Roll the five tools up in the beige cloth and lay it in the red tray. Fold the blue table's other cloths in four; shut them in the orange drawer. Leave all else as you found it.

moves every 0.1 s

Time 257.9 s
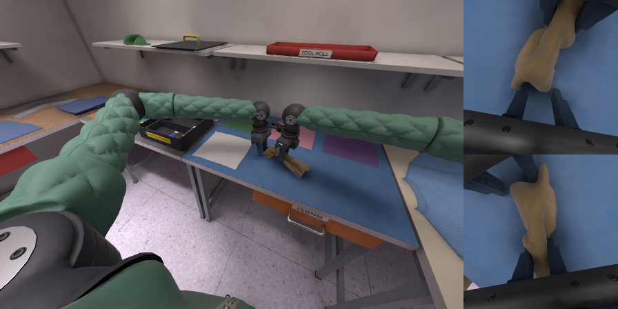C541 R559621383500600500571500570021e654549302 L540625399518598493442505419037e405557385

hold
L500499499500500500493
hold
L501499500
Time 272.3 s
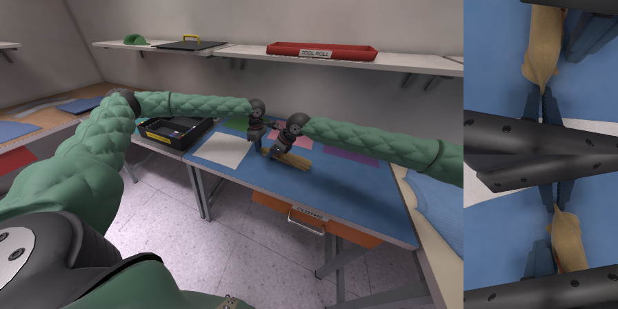C541 R543623388465592520550500586000e659564296 L535625403517598493441505419007e402556384

R504502508
R503500505
R502499502
hold
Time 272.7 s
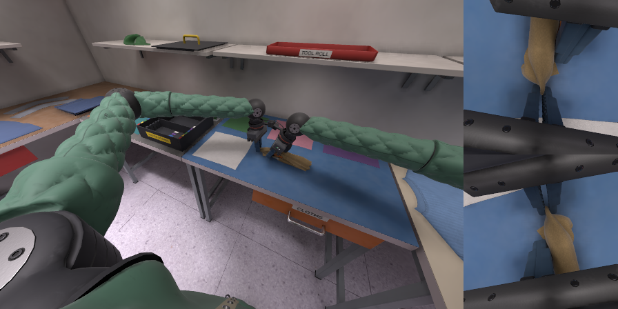C541 R544624391465592520550500586000e658565297 L535625403517598493441505419007e402556384

hold
hold
R502499500
R504499501
R505499501
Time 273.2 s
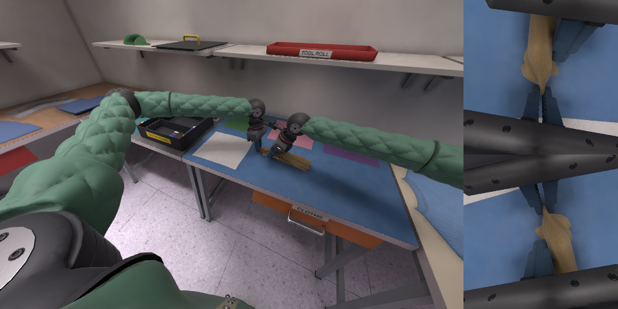C541 R545624392465592520550500586000e658565296 L535625403517598493441505419007e402556384

R506499499
R507499497e503500497
R507498495
R507498495
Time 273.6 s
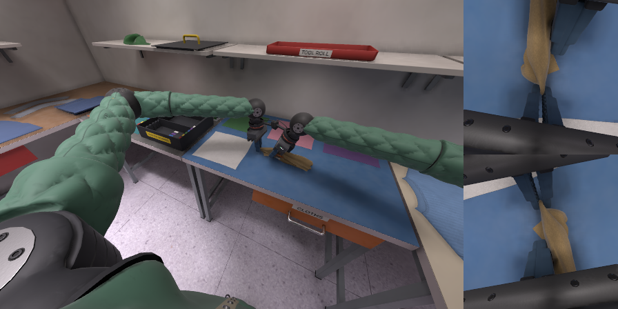C541 R548624391465591520550500586000e660564295 L535624403518598493441505419007e402555384

R507499495
R508499495
R508499495
R508499494
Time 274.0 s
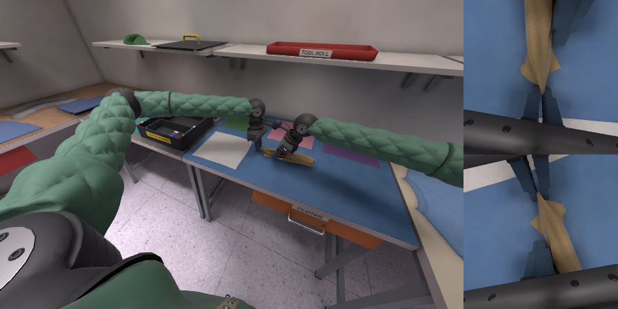C541 R551624390465591520550500586000e662564292 L535624403518598493441505419007e402555384

R507499494
R507498495
R507498495
R507499495
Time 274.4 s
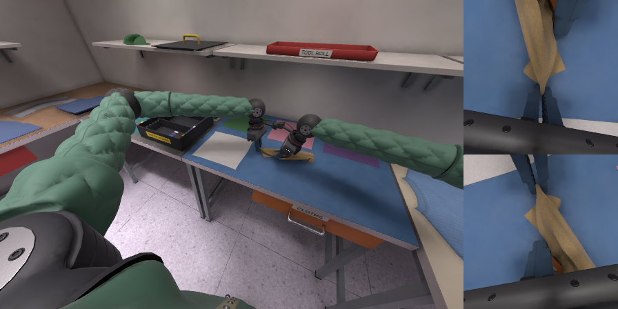C541 R554624388465591520550500586000e664564290 L535624403518598493441505419007e402556384

R506499495
R505499496
R503499497
R502499498
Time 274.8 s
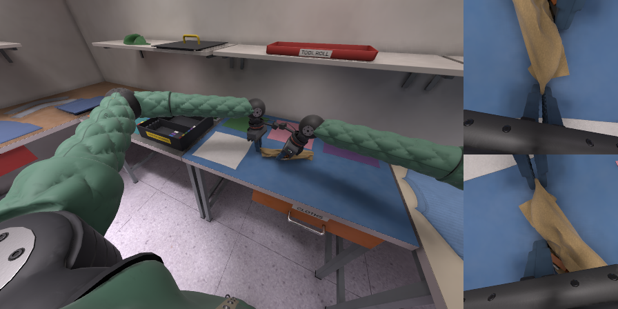C541 R555624387465591520550500586000e665565288 L535624403518598493441505419007e402556384

hold
hold
hold
hold
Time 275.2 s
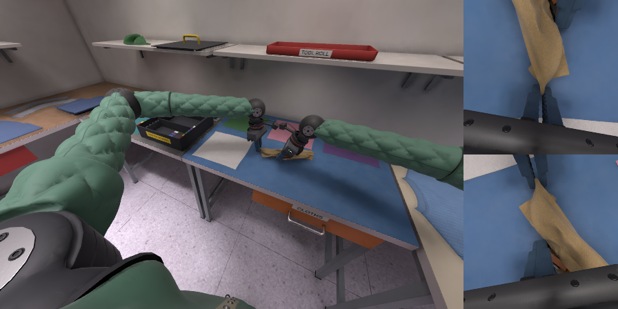C541 R555624387465591520550500586000e665565288 L535625403517598493441505419007e402556384

hold
hold
hold
hold
hold
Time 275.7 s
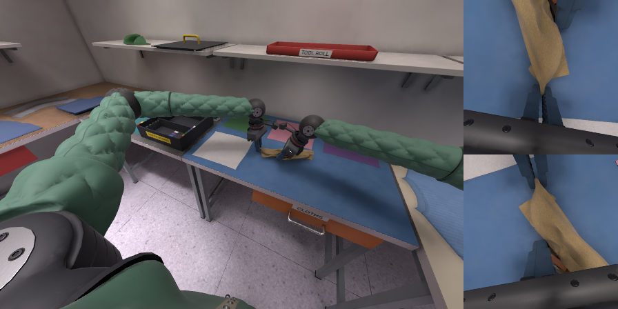C541 R555624387465591520550500586000e665565288 L535624403517598493441505419007e402556384

hold
hold
hold
hold
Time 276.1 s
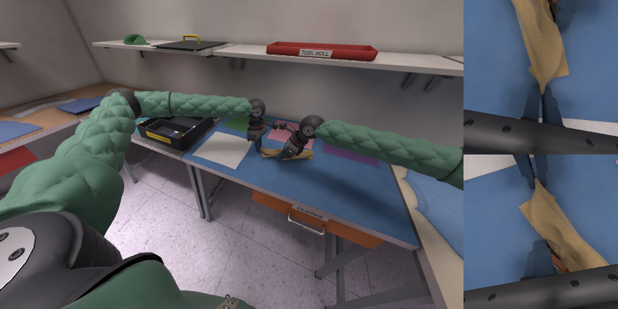C541 R555624387465591520550500586000e665565288 L535624403517598493441505419007e402556384

hold
hold
hold
hold
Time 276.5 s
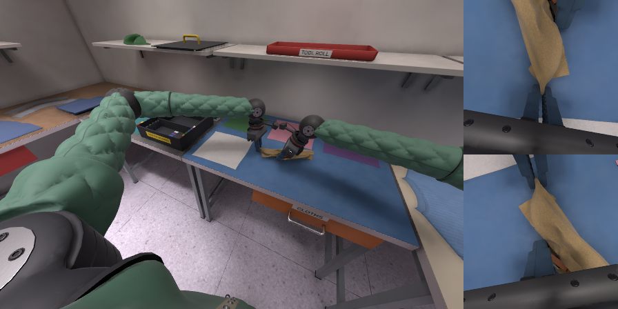C541 R555624387465591520550500586000e665565288 L535624403517598493441505419007e402556384

hold
hold
hold
hold
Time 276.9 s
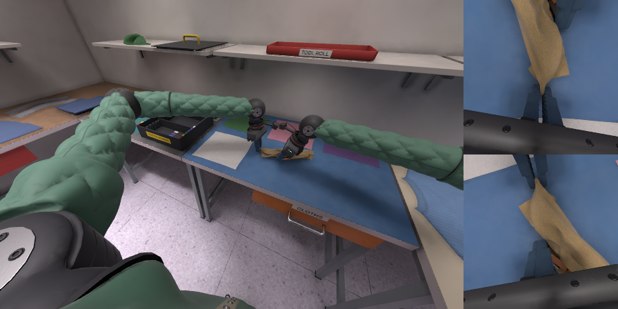C541 R555624387465591520550500586000e665565288 L535624403517598493441505419007e402556384

hold
hold
hold
hold
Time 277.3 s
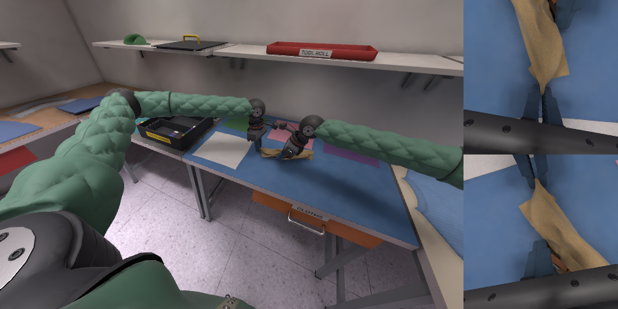C541 R555624387465591520550500586000e665565288 L535624403517598493441505419007e402556384

hold
hold
hold
hold
hold
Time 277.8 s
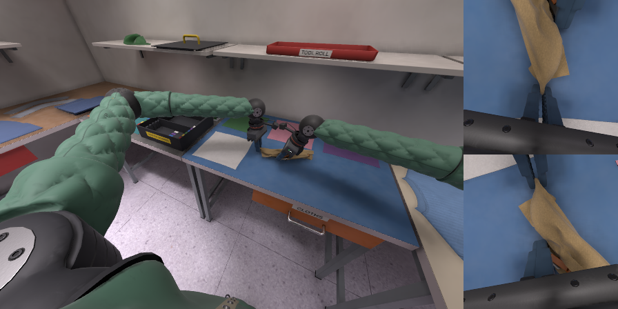C541 R555624387465591520550500586000e665565288 L535624403517598493441505419007e402556384

hold
hold
hold
hold
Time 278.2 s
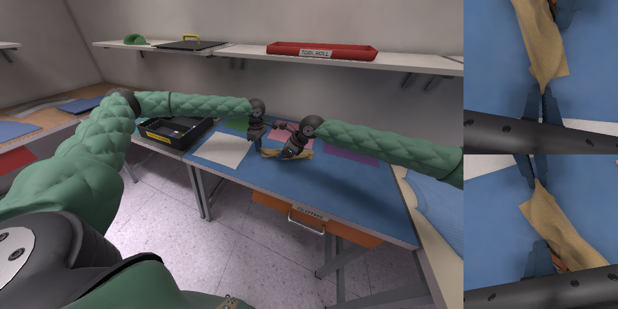C541 R555624387465591520550500586000e665565288 L535624403517598493441505419007e402556384

hold
hold
hold
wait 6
R500497498
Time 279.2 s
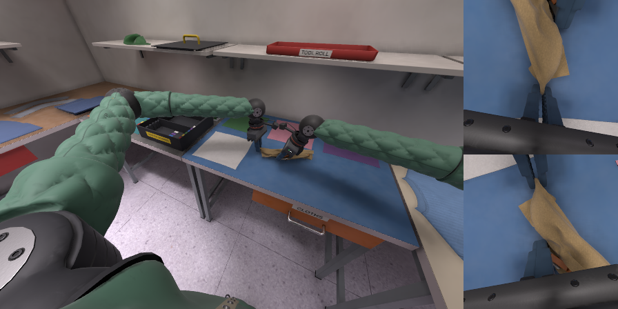C541 R555624387465591520550500586000e665565288 L535624403517598493441505419007e402556384

R497493495
R495487492501500500513
R498478490
R505471491500499500523e504487496
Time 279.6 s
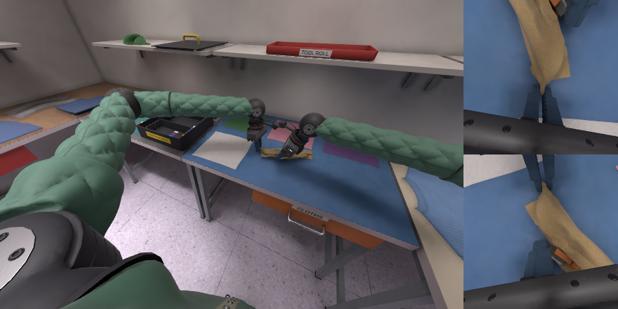C541 R554619384465591521550499586002e666563287 L535624403517598493441505419007e402555384

R513470494500497500500
R518477497500494501507
R525486500499491501500
R530493502500488500506
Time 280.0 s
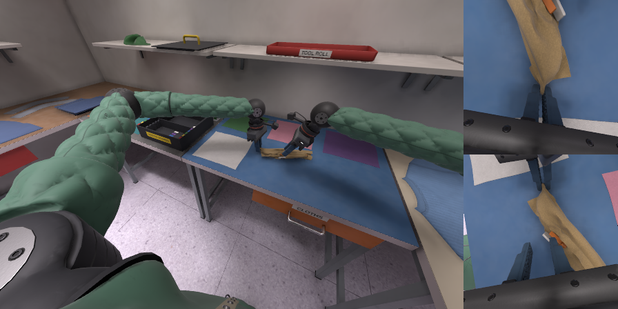C541 R561610383463591518543500590030e670559283 L535625403517598493441505419007e402556384

R532496502500487500500
R532497502500486500507
R534496503500486501500e504505493
R532497502500486501506e503502495
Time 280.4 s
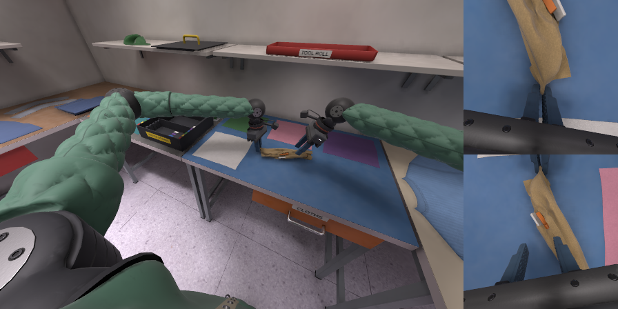C541 R575609385460591510524500597043e673560278 L535625403517598493441505419007e402556384

R532496502500487500500e501504498
R533497503500487500507e501505498
R532497503500486500500
R533497503501486500506
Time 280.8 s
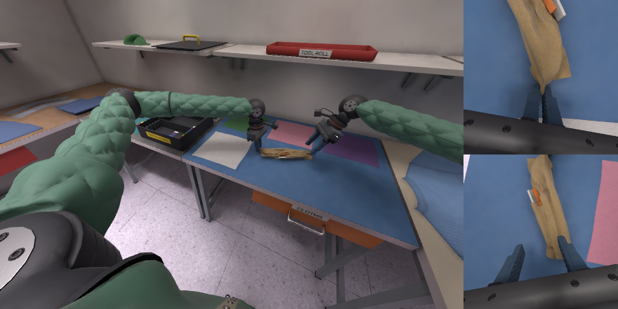C541 R589608386458591502504500600056e674560275 L535625403517598493441505419007e402556384

R530500504500488500500
R527504506500490500506
R521512508500494500500
R516518509
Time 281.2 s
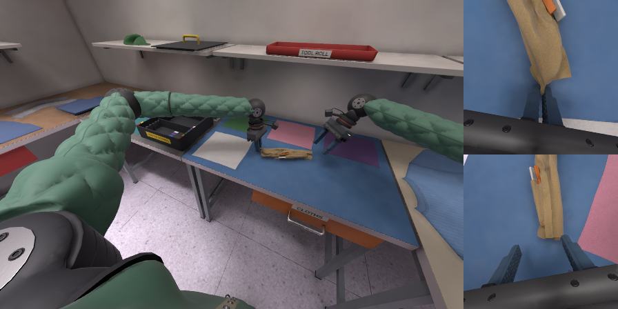C541 R600610389458590496489500599068e674563275 L535625403517598493441505419007e402556384

R511517508
R507510506e495505507
R503504502
R501500500500500499503
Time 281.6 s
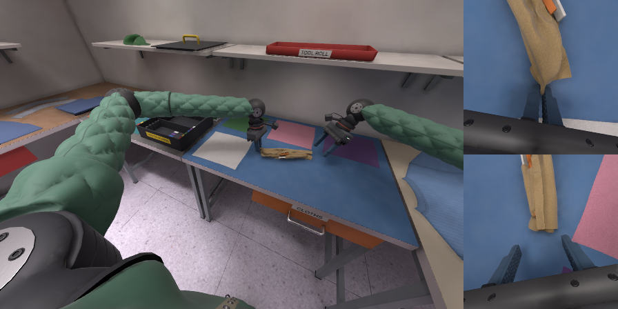C541 R604616392458590495489500599068e673564276 L535625403517598493441505419007e402556384

hold
hold
hold
hold
hold
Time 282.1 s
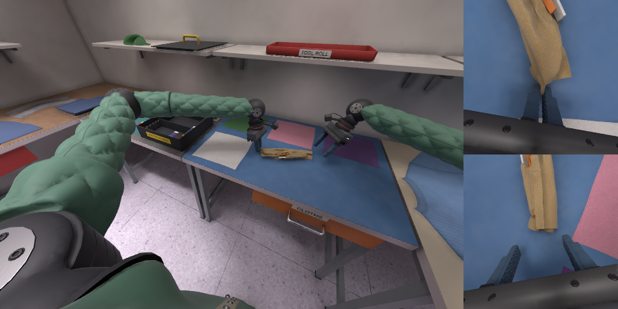C541 R604616392458591495489500599071e673564276 L535625403517598493441505419007e402556384

hold
hold
R499498499
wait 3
R497499498501502498494
R494500496502504496483
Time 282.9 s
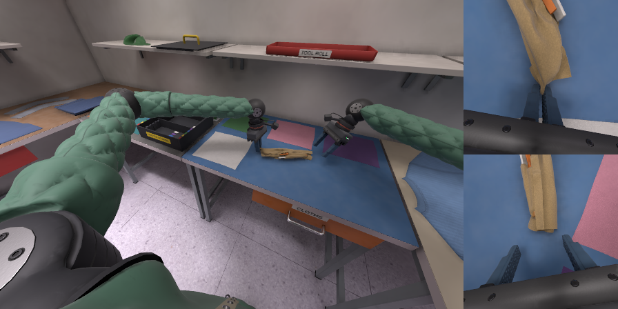C541 R603616392459591496490500600071e673564276 L535625403517598493441505419007e402556384

R492501495503507493500
R490501494503508491479
R488501493502508490500
R488502493502509490490
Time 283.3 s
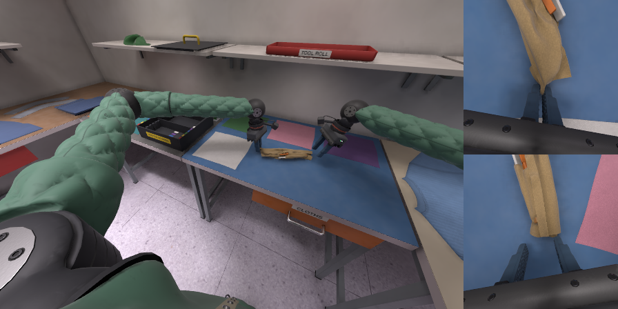C541 R599617390470595503501497600044e674561275 L535625403517598493441505419007e402556384

R489502493503509490500
R490502493503508490494
R491504495502507492500
R493507496502505495500e495499508
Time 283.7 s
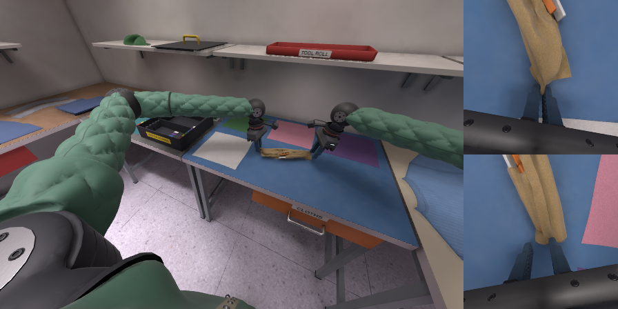C541 R595619388485598510512492599028e673558277 L535625403517598493441505419007e402556384

R495511498501502497500
R497512499
R498511499
R499506499
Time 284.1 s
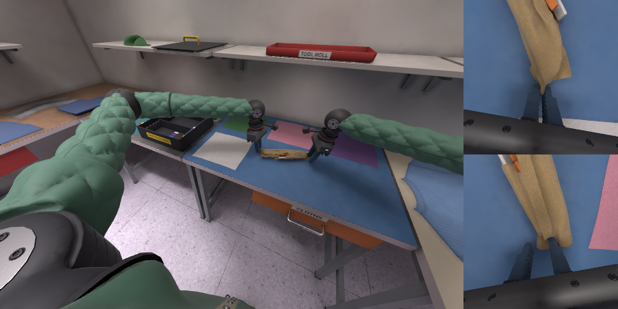C541 R593625387488599511514491599028e672559278 L535626403517598493441505419007e402556384

hold
hold
hold
R500500499500500500493
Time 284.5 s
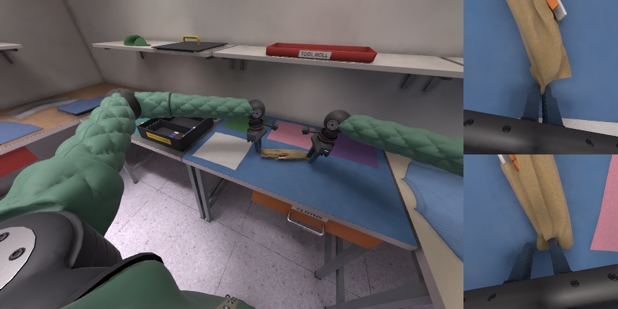C541 R593626387488599511514491599028e672560278 L535626403517598493441505419007e402556384

hold
hold
hold
hold
